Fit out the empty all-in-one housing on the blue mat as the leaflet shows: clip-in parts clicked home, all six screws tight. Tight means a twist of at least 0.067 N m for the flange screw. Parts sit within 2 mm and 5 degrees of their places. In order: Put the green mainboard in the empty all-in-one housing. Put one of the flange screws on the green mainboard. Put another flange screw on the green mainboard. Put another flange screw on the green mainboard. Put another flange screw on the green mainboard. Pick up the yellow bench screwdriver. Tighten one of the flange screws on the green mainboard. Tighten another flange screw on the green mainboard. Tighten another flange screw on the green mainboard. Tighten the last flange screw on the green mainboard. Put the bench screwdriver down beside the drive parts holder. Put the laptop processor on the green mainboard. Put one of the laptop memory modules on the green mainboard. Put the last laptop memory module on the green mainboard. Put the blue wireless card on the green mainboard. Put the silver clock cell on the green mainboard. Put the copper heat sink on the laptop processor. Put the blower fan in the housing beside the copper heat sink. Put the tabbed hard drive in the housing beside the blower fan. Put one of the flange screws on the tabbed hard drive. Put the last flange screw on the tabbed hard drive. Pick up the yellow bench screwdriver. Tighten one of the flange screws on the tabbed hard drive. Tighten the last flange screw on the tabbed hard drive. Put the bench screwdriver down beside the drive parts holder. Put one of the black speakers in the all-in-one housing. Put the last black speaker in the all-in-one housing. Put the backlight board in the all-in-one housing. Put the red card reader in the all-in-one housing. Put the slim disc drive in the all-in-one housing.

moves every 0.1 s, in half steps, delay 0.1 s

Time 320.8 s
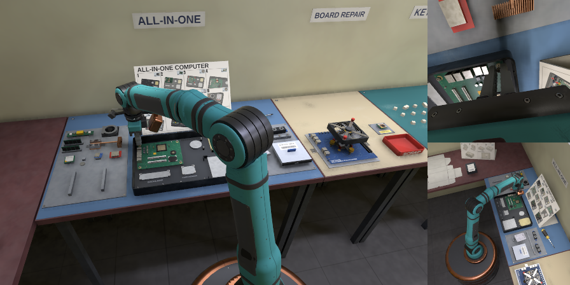C541 R426690468500600500479500598008

R502506498
R502506498
R502506498
R502506498
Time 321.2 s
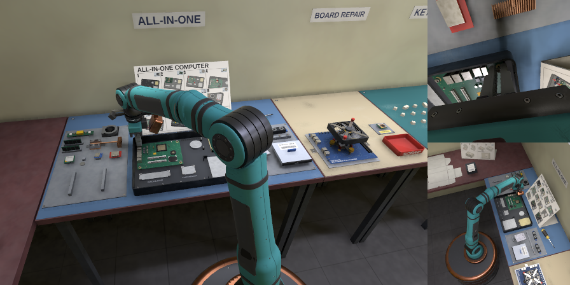C541 R426692468500600500479500598008

R502506498
R500504498
R500504498
hold
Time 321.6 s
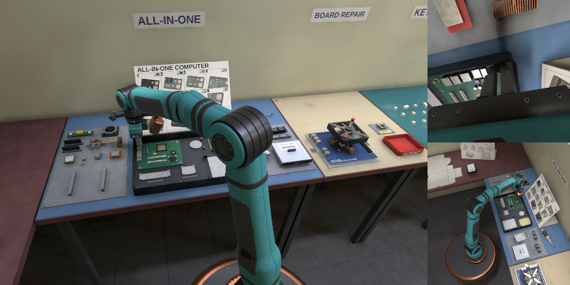C541 R426693468500600500479500598008

hold
hold
R502498498502500500506
hold
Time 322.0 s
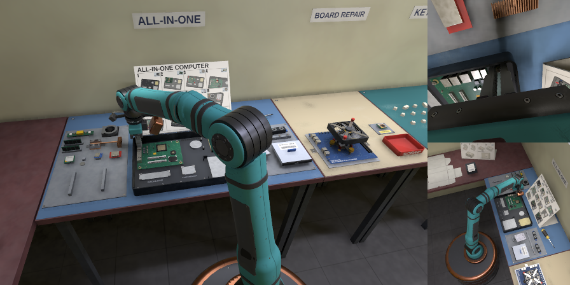C541 R426694468500600500479500598008

hold
R502496498500500500500
R502488498
R502472498
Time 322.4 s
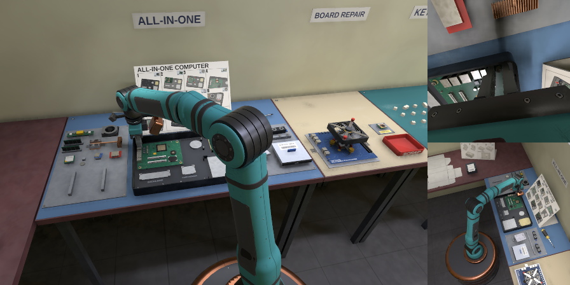C541 R426694468500600500479500598014

R504452499
R508432500
R529428508500498500536
R561438519
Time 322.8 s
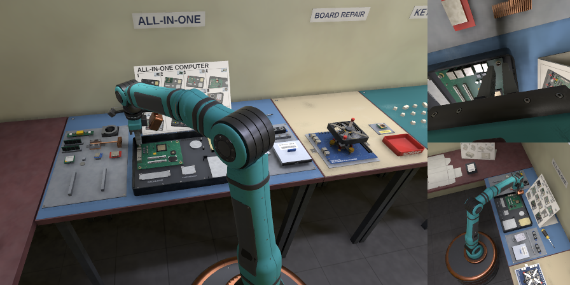C541 R427687468500600500479500598016

R596456531500496500500
R620474539500496500500
R636484543500494500500
R641492546500494500500
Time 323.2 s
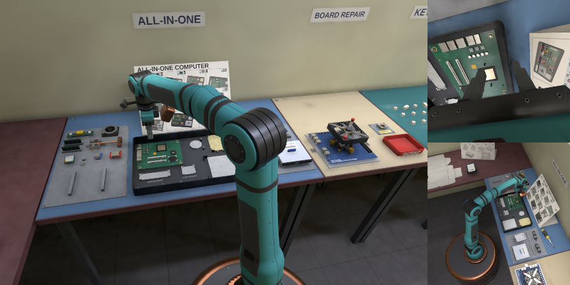C541 R441680473500600500477500597050

R645496546500494500500
R645496545500494500500
R645498546501494498500
R645498545502492499500
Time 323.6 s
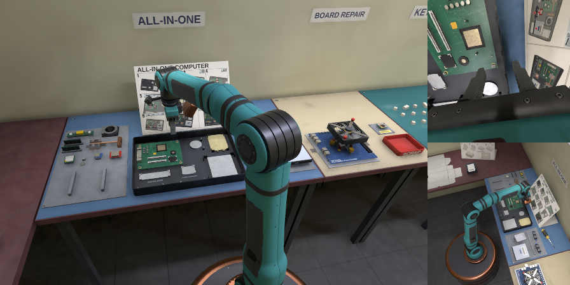C541 R463680481499600499473500596050

R645498547502492499500
R647496547502492499500
R647498547501492498500
R646498548
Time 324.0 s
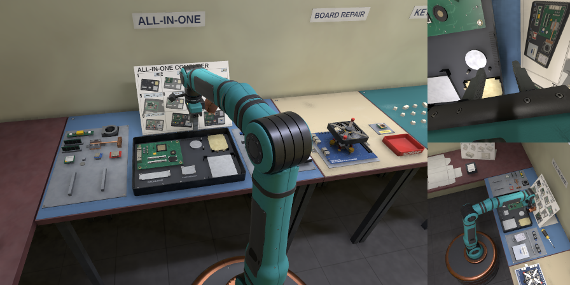C541 R485680488499600500469500595050

R644498547500494500500
R645498547500494500500
R644498548501492498500
R646498550501492498500
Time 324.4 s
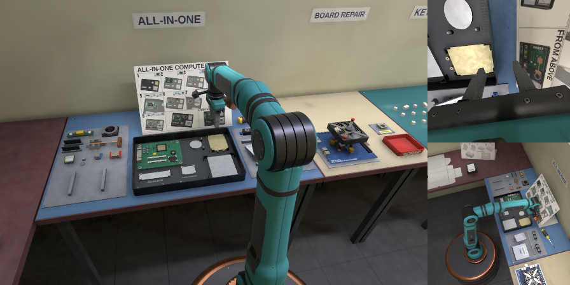C541 R508680496499600500466500594050

R642498554501492498500
R636498558
R620498562501494498500
R596498567
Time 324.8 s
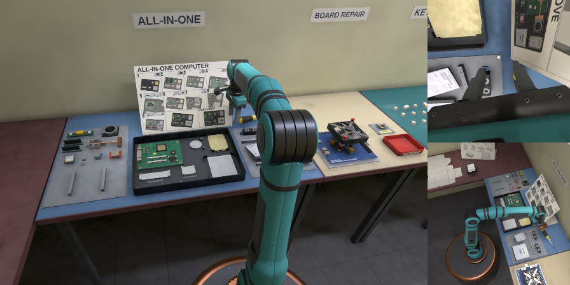C541 R530679505499600500462500593050

R563502569501496498500
R530506569
R507512560
R498518540
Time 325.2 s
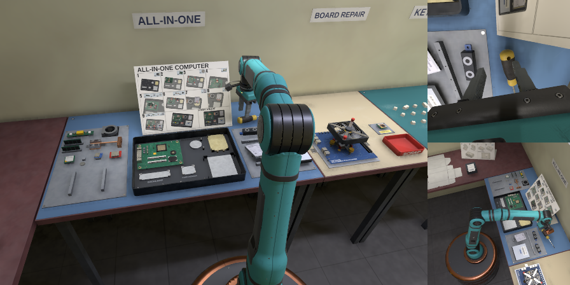C541 R540680515500600499461500592050

R497518523
R497510507502498501500
hold
hold
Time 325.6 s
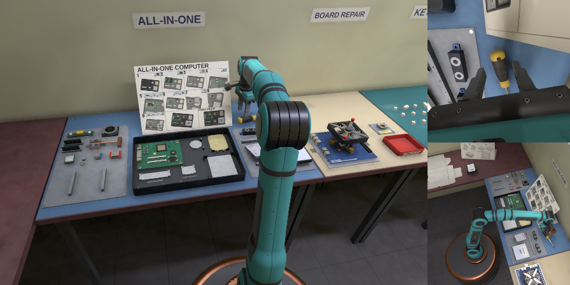C541 R539683519500600500460500592050

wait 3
R498498499
hold
hold
R499508497
R499520497
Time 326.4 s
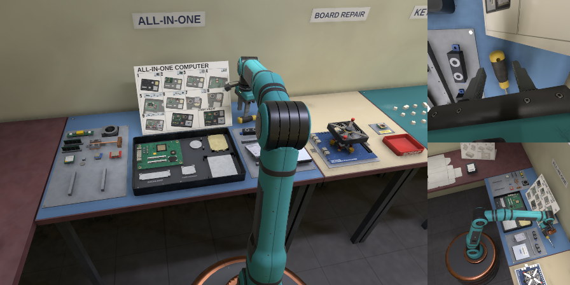C541 R539683520500600500460500592050

R499534497
R499542497
R500546496
R499546497
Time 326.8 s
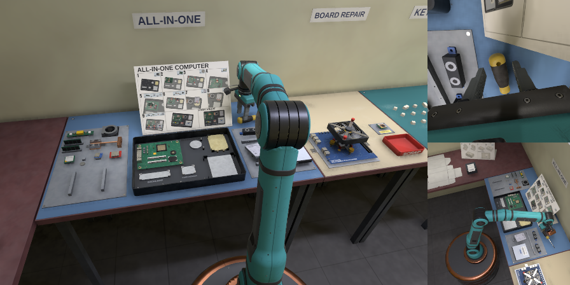C541 R539688519500600500460500592050

R499542497
R501532498
R501522498
R501512498
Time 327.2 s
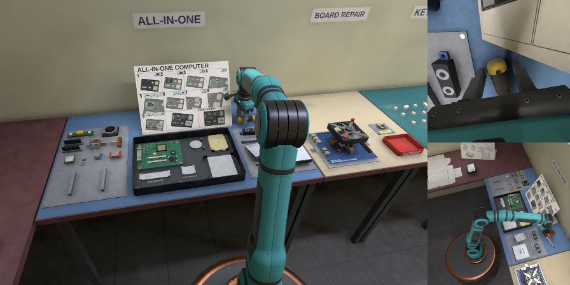C541 R539695519500600500460500592050

R499506497
hold
hold
R501498498500500500497
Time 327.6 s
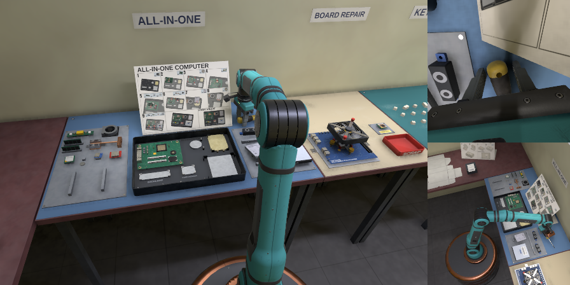C541 R539697519500600500460500592050

hold
R501498498500500500497
hold
R501496498501500498497
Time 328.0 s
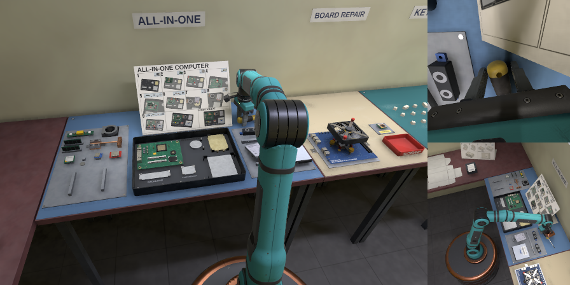C541 R539697519500600500460500592044

hold
R498496499500500500497
R498498499
R498498499500500500497
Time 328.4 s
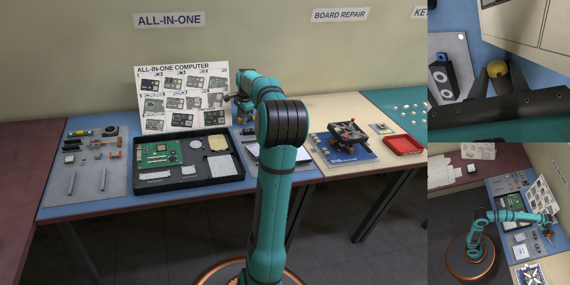C541 R539697519500600500460500592038

R501498498
R501498498500500500497
hold
R501498498500500500497
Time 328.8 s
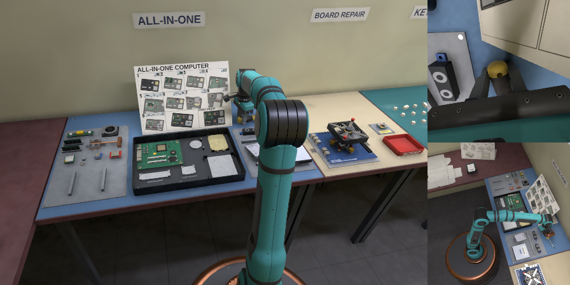C541 R539697519500600500460500592033

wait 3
R498480499496500509500
R498462499492502518500
R495438502485504533500
R490420507483508543500
